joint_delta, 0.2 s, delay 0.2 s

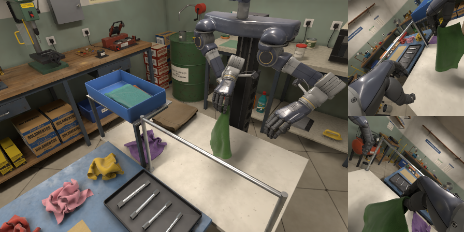R joints -77 48 25 89 -47 -78 20, 450 203 307, 33 9 -94, 90 26 34, 0, tips 16 39 125, 22 51 126, 3 47 125, -13 47 121, -28 49 109. L joints 93 72 -65 91 101 -76 -38, 439 436 308, 15 -9 -98, -85 50 -18, 62, tips 15 -8 124, 21 -85 125, 4 -85 125, -12 -86 121, -28 -88 109. Torso joints 627. Base. Camera 1137 610 845, -55 -59 -58, -71 70 -5

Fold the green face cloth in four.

R473467502587451408522500t504542476i497476488m503488493r500500500l500501500 L504481490502491502484500t500500500i500500500m500500500r500500500l500499500 B500500500
